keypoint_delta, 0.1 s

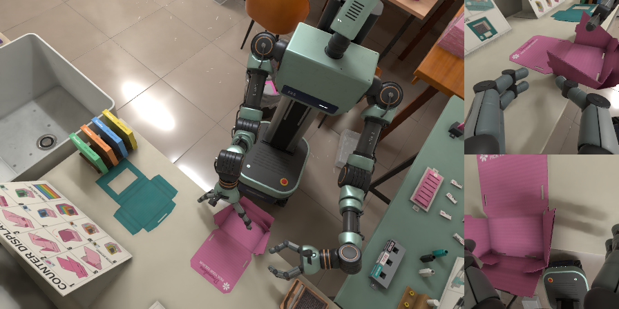R 95 991 269, 2 90 -43, -79 28 55, 126, tips 0 -101 126, 12 100 130, -12 99 131. L 259 983 120, -91 42 2, 10 16 98, 40, tips 0 29 145, 12 -28 147, -12 -28 147. Base. Camera 1039, 11 89 45, 99 -12 0

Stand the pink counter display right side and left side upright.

R500493476508503509509504510t500504504i500498502m500497502 L500500500500500495500501504t500499500i500500500m500500500 B500500500
